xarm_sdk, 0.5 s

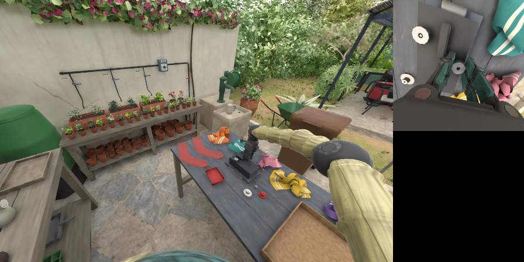R 904 189 104, 0 0 -100, 95 -30 0, 25. Base. Camera 120 55 811, 65 51 -56, 62 -78 0
arm.set_servo_cartesian([903.8, 189.0, 104.5, -179.8, 0.2, 72.3])
arm.set_gripper_position(193)
base.move(0.0, 0.0, 0.0)

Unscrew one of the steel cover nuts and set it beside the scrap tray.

arm.set_servo_cartesian([903.5, 189.6, 108.1, -179.8, 0.2, 72.3])
arm.set_gripper_position(152)
base.move(-0.1, 0.0, 0.0)
